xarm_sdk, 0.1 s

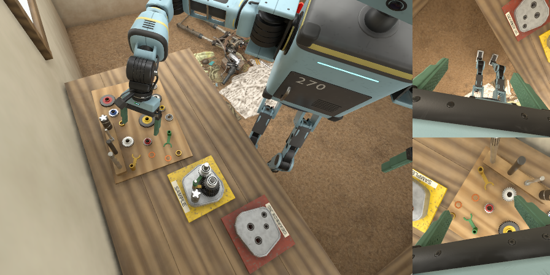R 406 -549 946, 36 0 -93, 0 -100 0, 110. L 394 177 1181, 0 0 -100, 0 -100 0, 110. Base. Camera 724 -252 1624, -47 -9 -88, -34 93 9
right.set_servo_cartesian([406.1, -549.1, 945.6, -179.9, -21.1, -0.2])
right.set_gripper_position(850)
left.set_servo_cartesian([394.5, 177.4, 1181.1, -179.9, 0.1, 0.1])
left.set_gripper_position(850)
base.move(0.0, 0.0, 0.0)

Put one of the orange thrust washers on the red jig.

right.set_servo_cartesian([409.4, -543.6, 923.5, -179.8, -17.0, -8.3])
right.set_gripper_position(548)
left.set_servo_cartesian([394.5, 177.3, 1181.1, -180.0, 0.1, 0.1])
base.move(-0.1, 0.1, 0.0)
